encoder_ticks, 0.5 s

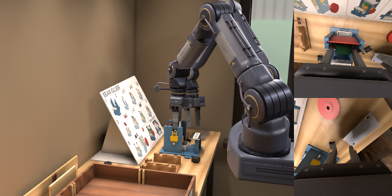R joints 10 31 -14 116 -10 38 36, 351 -294 72, -14 16 -98, -75 -66 0, 36. L joints -52 59 -11 87 -7 48 50, 394 -132 110, 0 1 -100, 0 -100 -1, 54. Torso joints 531. Base. Camera 105 1397 552, 26 -94 -21, -96 -27 2
2156,2397,1888,3371,1937,2475,2456,36,1456,2725,1920,3040,1974,2598,2617,54,531,0,0,2048

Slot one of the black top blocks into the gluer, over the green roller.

2147,2404,1890,3370,1938,2471,2466,36,1444,2684,1919,3031,1975,2650,2617,54,531,0,0,2048
